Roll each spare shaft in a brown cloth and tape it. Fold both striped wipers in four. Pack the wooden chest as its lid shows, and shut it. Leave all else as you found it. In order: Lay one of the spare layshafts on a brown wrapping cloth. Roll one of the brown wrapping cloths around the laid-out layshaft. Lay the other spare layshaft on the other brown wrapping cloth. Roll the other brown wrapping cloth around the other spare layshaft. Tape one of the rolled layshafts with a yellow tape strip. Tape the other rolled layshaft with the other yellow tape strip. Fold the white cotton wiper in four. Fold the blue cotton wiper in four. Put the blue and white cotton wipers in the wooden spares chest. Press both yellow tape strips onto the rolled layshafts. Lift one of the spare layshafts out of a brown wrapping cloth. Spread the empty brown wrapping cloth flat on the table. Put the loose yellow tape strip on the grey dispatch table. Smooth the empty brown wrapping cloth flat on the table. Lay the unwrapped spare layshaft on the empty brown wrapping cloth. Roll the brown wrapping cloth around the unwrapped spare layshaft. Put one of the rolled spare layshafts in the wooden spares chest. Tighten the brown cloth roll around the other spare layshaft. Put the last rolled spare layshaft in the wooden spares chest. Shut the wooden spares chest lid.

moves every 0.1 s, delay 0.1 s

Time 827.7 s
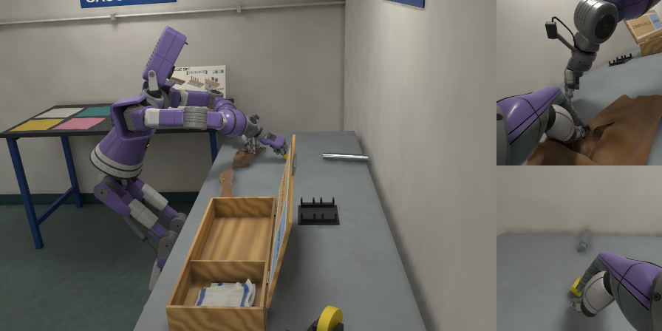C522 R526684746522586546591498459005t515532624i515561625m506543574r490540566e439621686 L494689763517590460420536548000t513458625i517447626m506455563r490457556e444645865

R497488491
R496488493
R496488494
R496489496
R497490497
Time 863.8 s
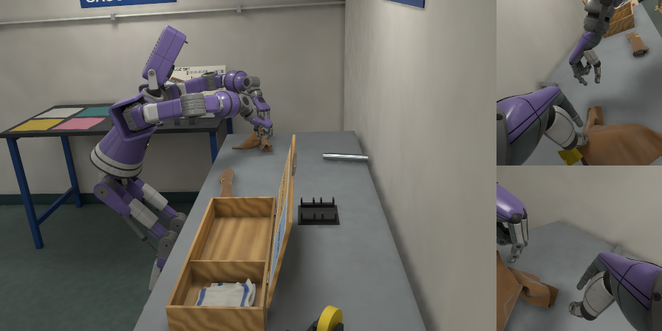C522 R508670762499596526600500503014t515526624i515567625m507543575r490540566e438609689 L505665800493600495444500583004t515467625i515439625m506456575r490459566e441620871

hold
hold
hold
R499500499
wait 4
R500501502
R500502505500499500500
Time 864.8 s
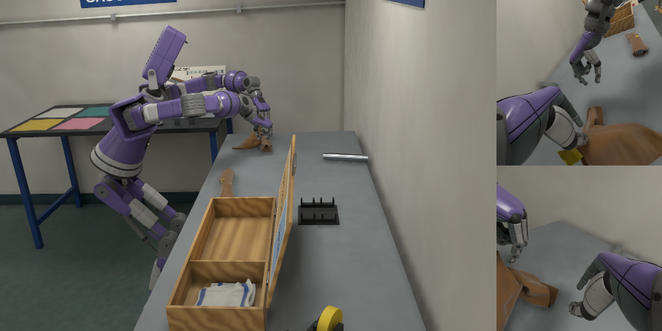C522 R508670761499596526600500503014t515526624i515567625m507543575r490540566e438609689 L505665800493600495444500583004t515467625i515439625m506456575r490459566e441621871

R501503508501498500500
R501504510
R501506512501498500500
R501506513502498500500
R501506514502498500500
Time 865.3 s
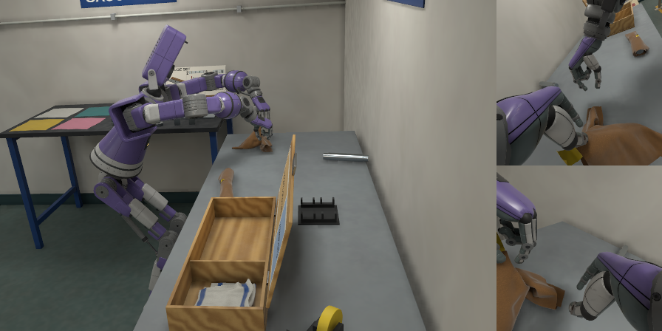C522 R508672767498596528600500506014t515526624i515567625m507543575r490540566e440611692 L505665800493600495444500583004t515467625i515439625m506456575r490459566e441620871

R501506514502498500500
R502507514502497500500
R502507513502497500500
R501507515502498500500
R501506515
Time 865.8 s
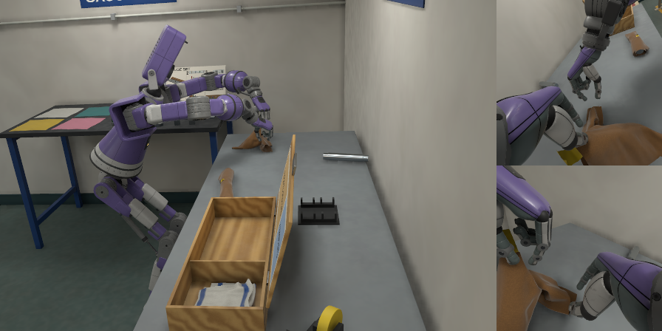C522 R508676774496595531599501511014t515526624i515567625m507543575r490540566e442613695 L505665800493600495444500583004t515467625i515439625m506456575r490459566e441620871

R501506514501499500500
R501506514502498500500
R502507513502498500500
R502508513502499500500
R501511510501499500500
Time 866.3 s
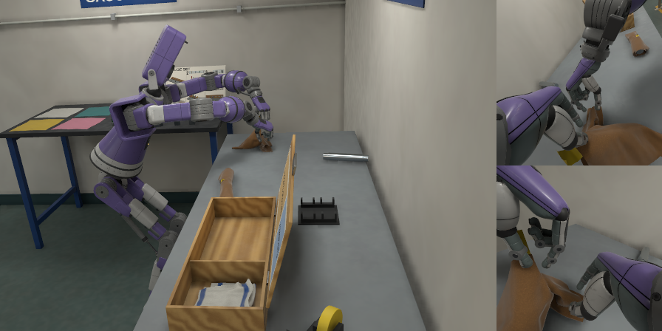C522 R509679781495594533599501513014t515526624i515567625m507543575r490540566e444616700 L505665800493600495444500583004t515467625i515439625m506456575r490459566e441620871

R500514507
R500513504
R500512503
R501509502
R500507501
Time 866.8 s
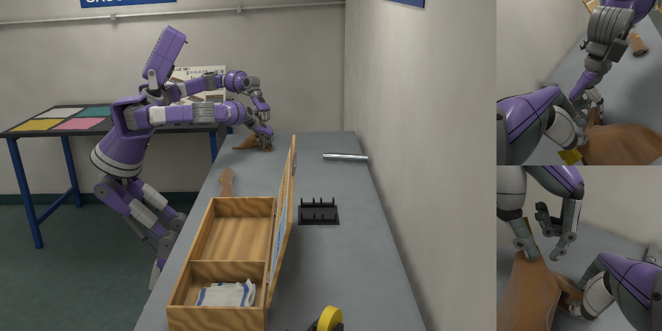C522 R509685784495594534599500514014t515526624i515567625m507543575r490540566e446621704 L505665800493600495444500583004t515467625i515439625m506456575r490459566e441620871

hold
hold
hold
Rt500505500i500497500
hold
hold
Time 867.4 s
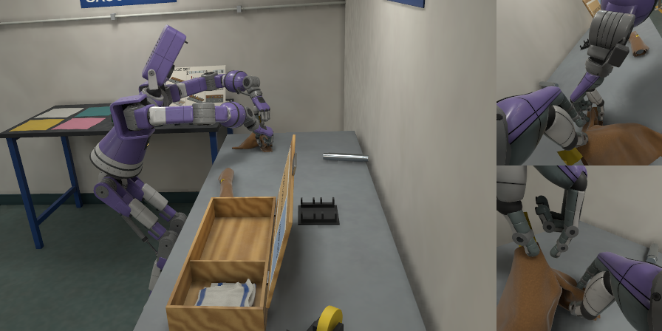C522 R509686784495594534599500514010t515530624i515565625m507543574r490540566e446622704 L505665800493600495444500583004t515467625i515439625m506456575r490459566e441621871

Rt500504500i500497500
Rt500504500i500497500
Ri500497500
Rt500504500i500497500
Rt500504500i500497500
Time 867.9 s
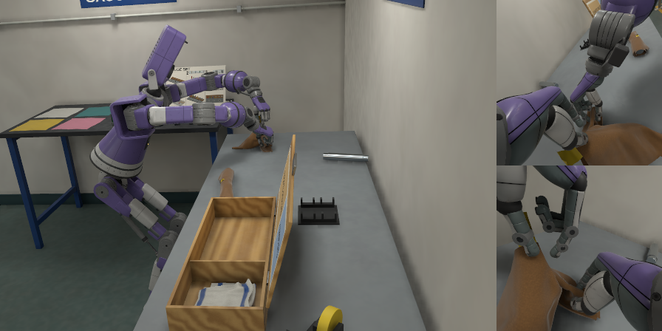C522 R509686784495594534599500514003t515534624i515562625m507543574r490540566e446622704 L505665800493600495444500583004t515467625i515439625m506456575r490459566e441621871

Rt500504500i500496500
Rt500504500
Rt500504500i501496500
Rt500504500i501496500
Rt500504500
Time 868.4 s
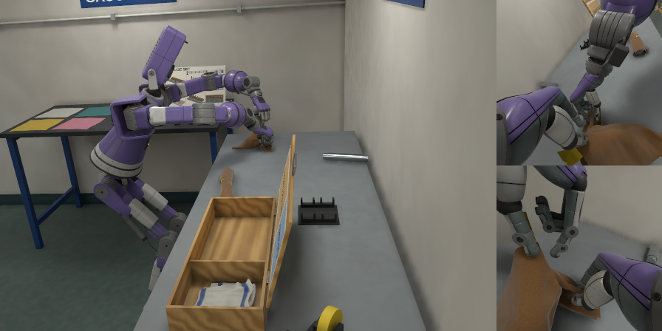C522 R509686784495594534599500514000t515541624i516556625m507543574r490540566e446622704 L505665800493600495444500583004t515467625i515439625m506456575r490459566e441621871

Rt500505500i500496500
Rt500505500i500495500
Rt500506499
Rt500506499i501492498
Rt501508497i502491497
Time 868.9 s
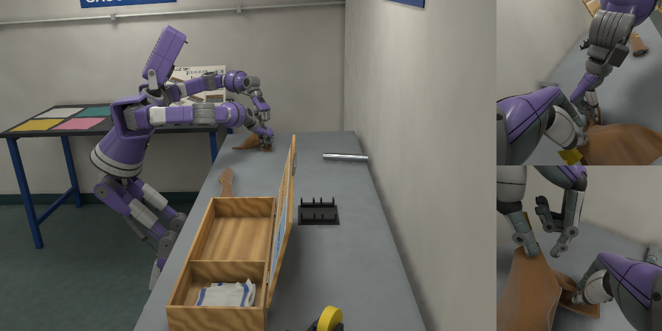C522 R509686784495594534599500514000t515541626i516555627m507543574r490540566e446622704 L505665800493600495444500583004t515467625i515439625m506456575r490459566e441621871

Rt502521492i504478491m500500497r500500498
Rt503533486i506467484r500500497
Rt504536483i507464481m500500497
Rm500500497r500500497
Rt504536483m500500497r500500497
Rm500500497
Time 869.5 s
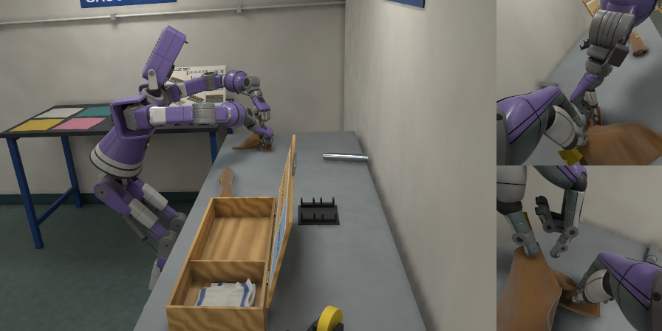C522 R509686784495594534599500514000t515542626i516554626m507543571r490540563e446621704 L505665800493600495444500583004t515467625i515439625m506456575r490459566e441621871

Rm500500497r500500497
Rm500500497
Rm500500497r500501497
Rm500500497
Rr500501498
R500499499m500501498r500501498
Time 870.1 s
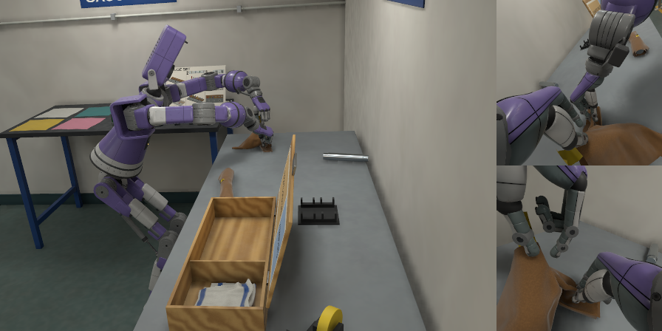C522 R509686784495594534599500514000t514543626i516554626m507544564r490541557e446622704 L505665800493600495444500583004t515467625i515439625m506456575r490459566e441621871

R500496498
R500492497r500501499
R500488496m500501499
R500485495e497489495
R500482495e496487494
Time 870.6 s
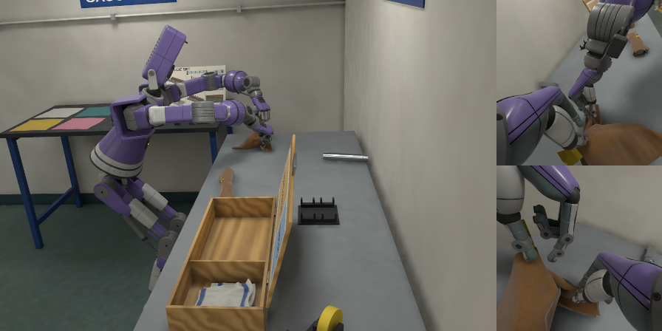C522 R509683783495594534599500514000t514543626i516554626m507545563r490543556e445620702 L505665800493600495444500583004t515467625i515439625m506456575r490459566e441621871

R499481494e497488495
R499480494e497488494
R500480494
R500481494
R499483494
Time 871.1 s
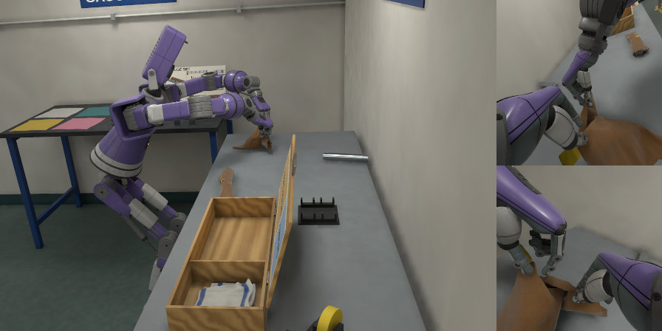C522 R509672779495594534599500514000t514543626i516554626m507545563r490543556e443613699 L505665800493600495444500583004t515467625i515439625m506456575r490459566e441621871

R499483494
R500487495
R500490497
R500494498
hold
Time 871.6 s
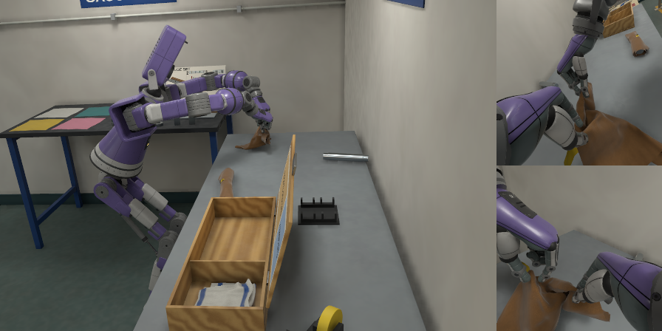C522 R508666777495594534599500514000t514543626i516554626m507545563r490543556e442610697 L505665800493600495444500583004t515467625i515439625m506456575r490459566e441621871

hold
hold
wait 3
R499497499 L500498500
R498494498 L499495500500498500500
R497490497499501500500 L499491501500496500500
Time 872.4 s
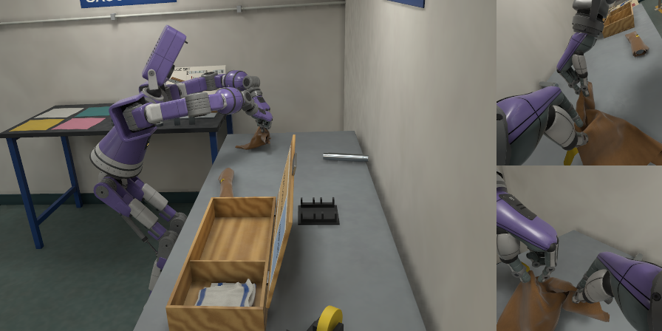C522 R508665777495594534599500514000t514543626i516554626m507545563r490543556e442610697 L505665800493600495444500583004t515467625i515439625m506456575r490459566e441620871

R496487495498502500500 L498488501500495500500
R495484494498502500500 L498485502500494500500
R495482493498502500500 L498483501500494500500
R494481493497502500500 L498483501500493500500
R494481493 L498483502500493500500
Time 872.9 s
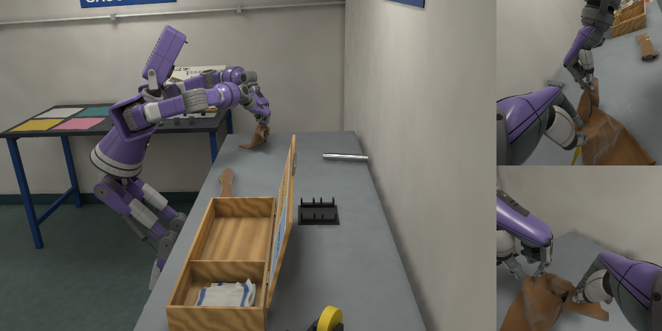C522 R506657774496595531599500511000t514543626i516554626m507545563r490543556e440605695 L504658800493600494436500577004t515467625i515439625m506456575r490459566e439618873

R494481493498501500500 L498482502500493500500
R495482493497502500500 L498483502500493500500
R495483494e494486499 L498484501500494500500
R495485495498501500500 L498486501500495500500
R496488496498501500500 L499490501500496500500
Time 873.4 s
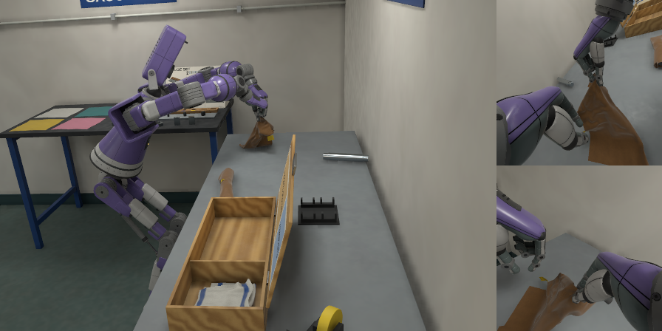C522 R503648770497596527600500508000t514542626i516554626m507545563r490543556e437599693 L503649801494600493427500569004t515467625i515439625m506456575r490459566e437614874

R498493497 L499494501500497500500
R499496499
L500498500
R500500500
hold
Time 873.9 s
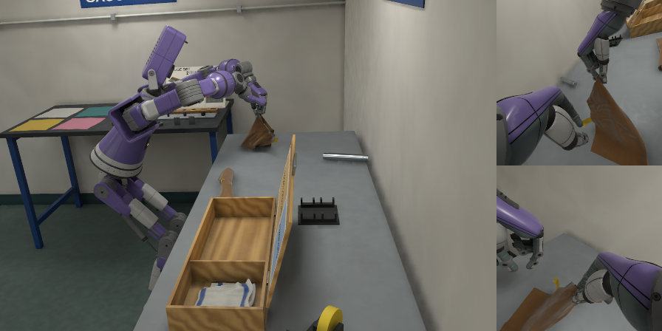C522 R502645769498597526600500507000t514543626i516554626m507545563r490543556e435597692 L502646801494600493425500566004t515467625i515439625m506456575r490459566e437612874

hold
hold
hold
hold
hold
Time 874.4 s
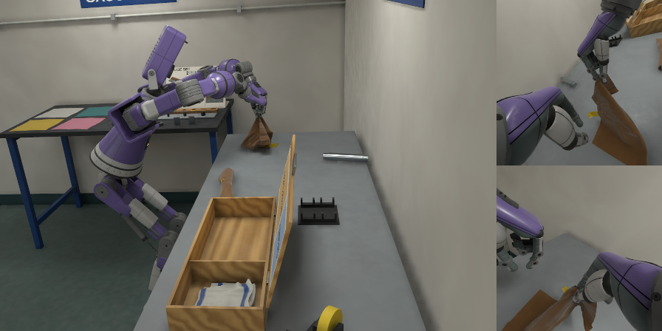C522 R503645769498597526600500507000t514543626i516554626m507545563r490543556e435597692 L502646801494600493425500566004t515467625i515439625m506456575r490459566e437612874

hold
hold
hold
hold
hold
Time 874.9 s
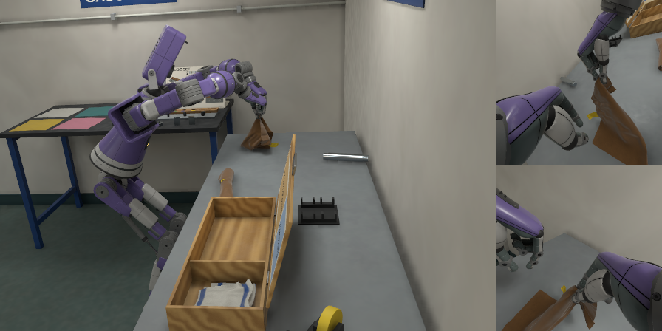C522 R503646769498597526600501507000t514543626i516554626m507545563r490543556e435597692 L502646801494600493425500566004t515467625i515439625m506456575r490459566e437612874

hold
hold
hold
hold
hold
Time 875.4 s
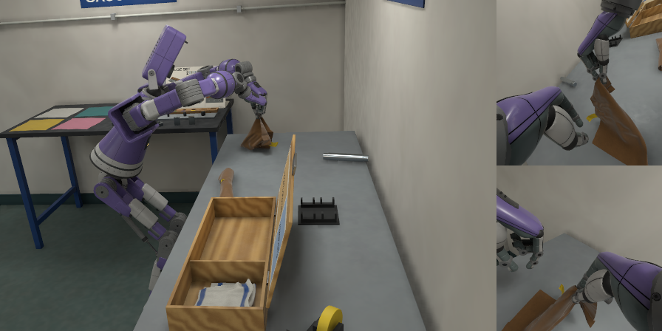C522 R503645769498597526600501507000t514543626i516554626m507545563r490543556e435597692 L502646801494600493425500566004t515467625i515439625m506456575r490459566e437612874

hold
hold
hold
hold
hold
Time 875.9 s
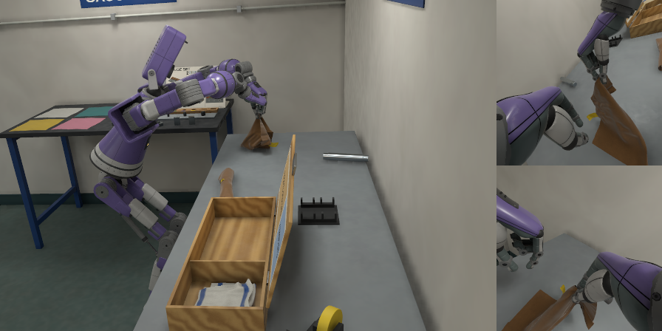C522 R503645769498597526600500507000t514543626i516554626m507545563r490543556e435597692 L502646801494600493425500566004t515467625i515439625m506456575r490459566e437612874

hold
hold
hold
hold
hold
hold
